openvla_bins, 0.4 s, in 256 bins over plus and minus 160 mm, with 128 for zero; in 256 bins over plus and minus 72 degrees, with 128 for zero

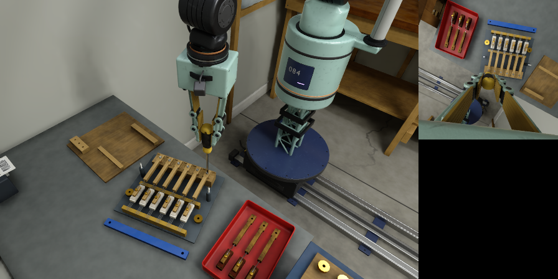R -5 -15 791, -1 70 71, -94 -26 24, 31. Base. Camera 785, 1 -70 -72

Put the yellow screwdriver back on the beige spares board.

128 122 122 128 128 128 31 128 128 128
